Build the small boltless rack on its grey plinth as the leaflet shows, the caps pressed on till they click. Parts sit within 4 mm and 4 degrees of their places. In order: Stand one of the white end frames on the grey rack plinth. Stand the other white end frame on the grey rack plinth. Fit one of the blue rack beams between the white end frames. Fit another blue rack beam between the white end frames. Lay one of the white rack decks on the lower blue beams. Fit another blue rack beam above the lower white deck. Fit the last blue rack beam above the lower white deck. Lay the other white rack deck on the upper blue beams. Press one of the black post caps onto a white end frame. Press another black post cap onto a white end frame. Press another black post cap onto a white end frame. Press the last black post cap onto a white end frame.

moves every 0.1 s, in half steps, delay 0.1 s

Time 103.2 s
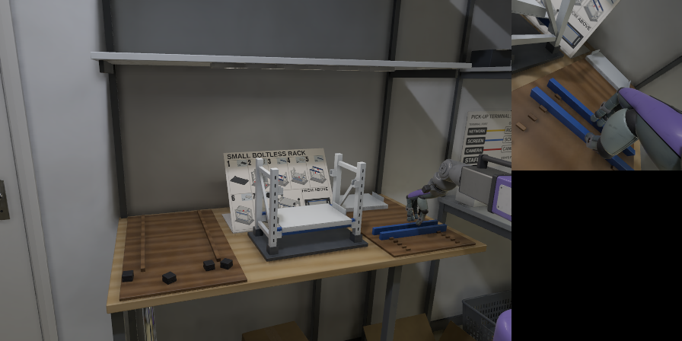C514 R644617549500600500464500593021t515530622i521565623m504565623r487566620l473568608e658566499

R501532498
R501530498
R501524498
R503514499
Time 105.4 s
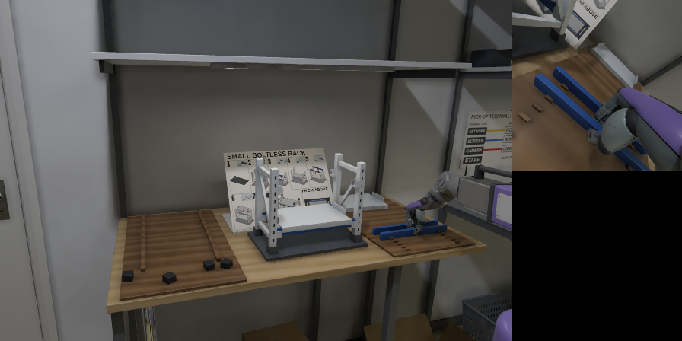C514 R644625549500600500463500593007t515537621i522559622m505559623r487557620l472556607e658572499

R503452499
R503442499
R503448499
R501468498
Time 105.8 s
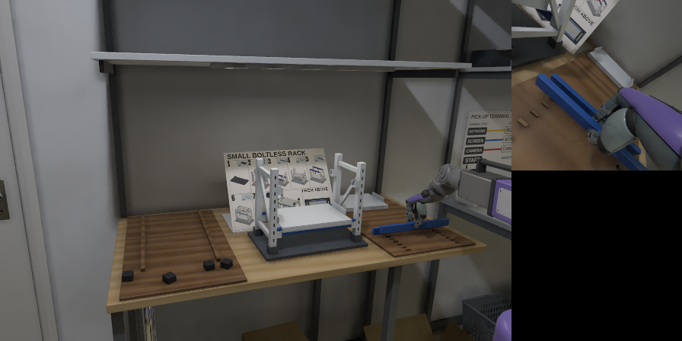C514 R644618549500600500463500593007t516537622i522559622m505558622r487556619l472556607e658566499

R501486498
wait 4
R501498498
hold
hold
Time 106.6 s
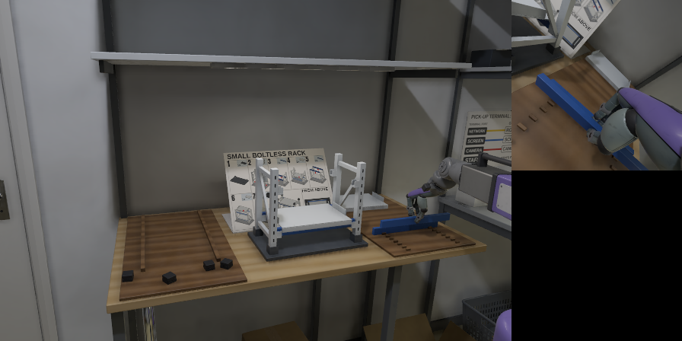C514 R644614549500600500464500593007t516537622i522559622m505558622r487556619l472556607e658563499

R489478488503500497500
R477456475504498493500
R463430460506496487500
R455416453509496486500
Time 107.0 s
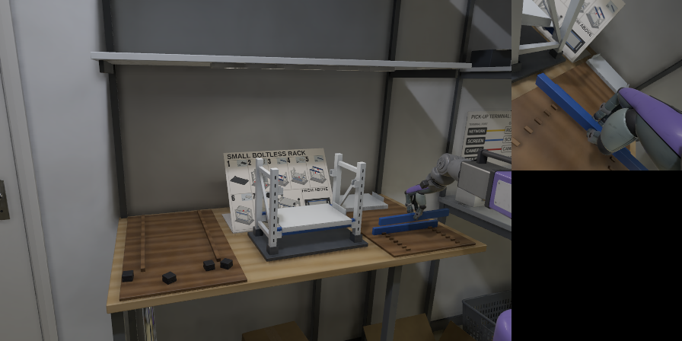C514 R640606545505600503462499593007t516537622i522559622m505558622r487556619l472556607e653557494

R448408448510496484500t501521491m500495498r501496498
R446408448510496484500
R445408450509496486500
R443410451509494486500
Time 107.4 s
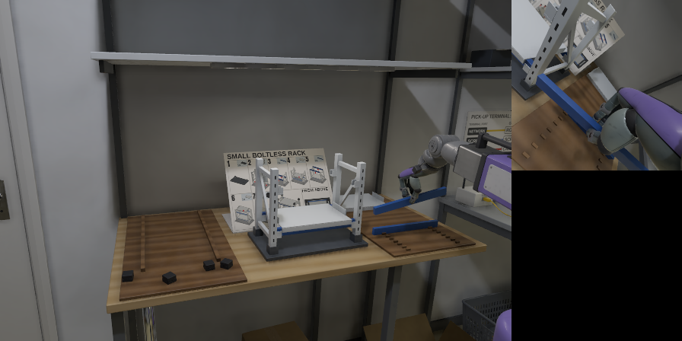C514 R629587534516598510460497591007t516537622i522559622m504558622r487556619l472556607e640542481

R440412454508494488500r501497499
R434412458508496490500
R428416465506496494500
R421418471506496496500
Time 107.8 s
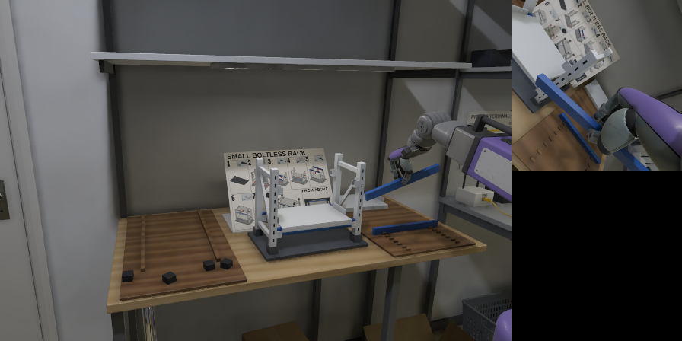C514 R615569526522596517456494590007t516537622i522559622m504558623r488556619l472556607e627529471

R416424480504496499500
R412432487503498503500
R406438497502498507500
R401446506501498511500
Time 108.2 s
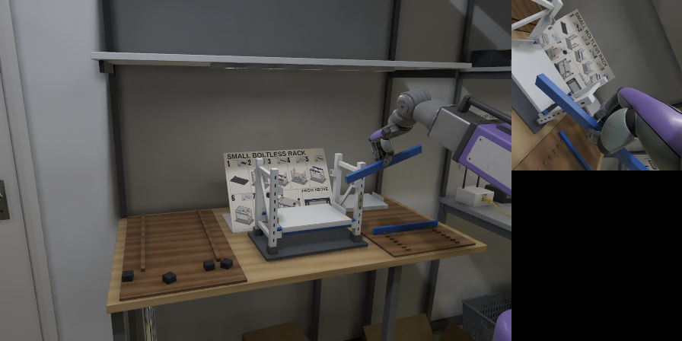C514 R596555523521596520455492589007t516537622i522559622m504558623r488556619l472556607e612517469

R399458516499498516500
R399468524497498520500
R400478533496500524500
R401486542495500526500
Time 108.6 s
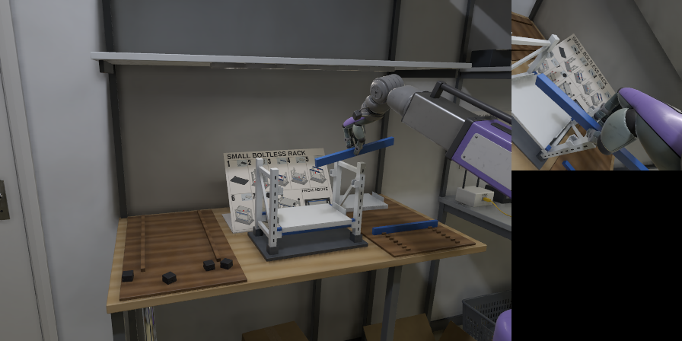C514 R574548527509598518456488589007t516537622i522559622m504558623r488556619l472556607e598511475

R403496549495500528500
R406504552494500530500
R408510557491500533500
R413516561491502533500
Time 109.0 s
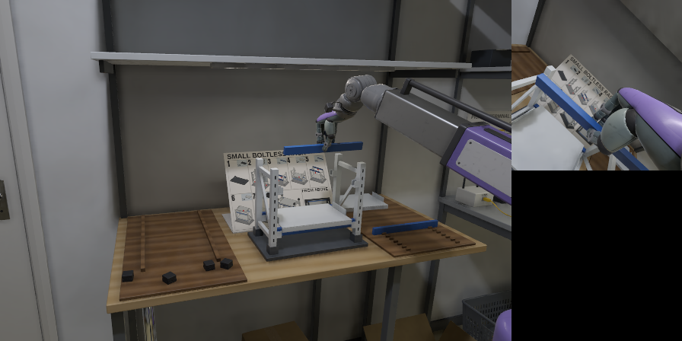C514 R552549538489599512459485590007t516537622i522559622m504558623r488556619l472556607e586512488

R419522563491502533500
R432526561488502530500
R467526552483498518500
R502528545479496506500
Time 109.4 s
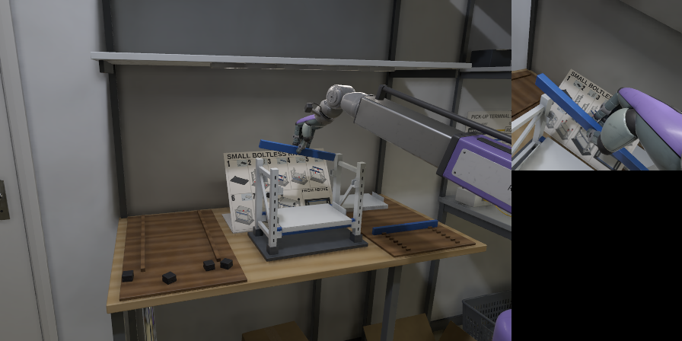C514 R537555550472596502462487592007t516537622i522559622m504558623r488556619l472556607e579517504

R520524534479494499500
R523518525484496499500
R517508512490496499500
hold
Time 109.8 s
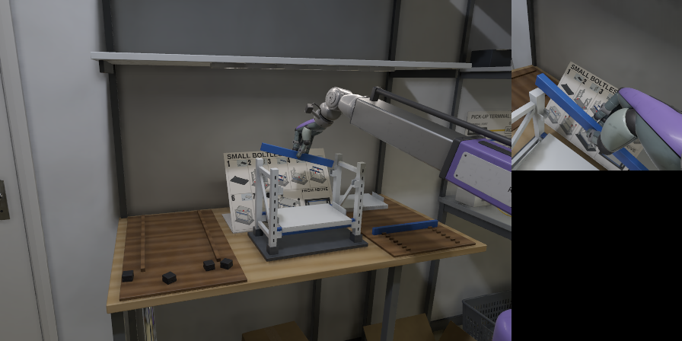C514 R540559555473596490459498591007t516537622i522559622m504558623r488556619l472556607e580518514

hold
Rt500520491i499488496
hold
R503498499
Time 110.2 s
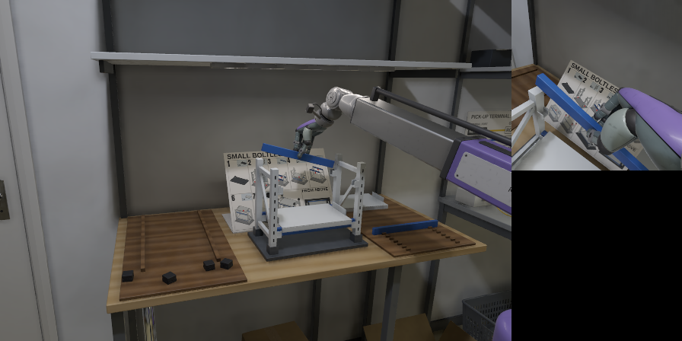C514 R541559555474596489458499591007t516537622i522559622m504558623r488556619l472556607e581518515

hold
R508506501498500499500
R513514500496500499500
R513518500
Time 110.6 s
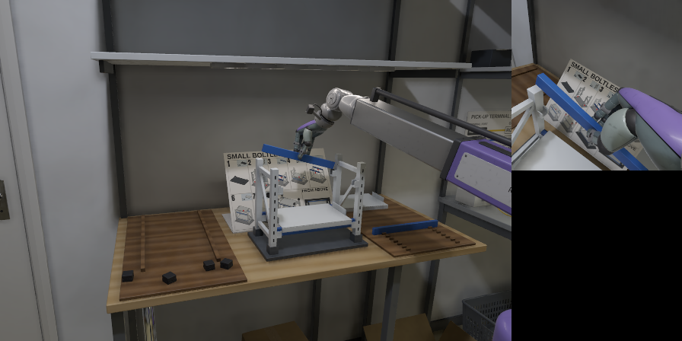C514 R542561555474596488458500591007t515537622i521559622m504558623r488556619l472556607e582520516

R507518498
R504510499
R503502499
hold
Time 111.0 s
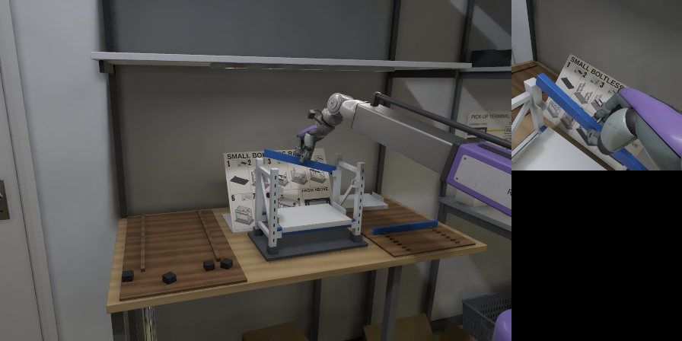C514 R542564556474596487458501591007t515537622i521559622m504558623r488556619l472556607e582522516

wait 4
R503494497
hold
hold
hold
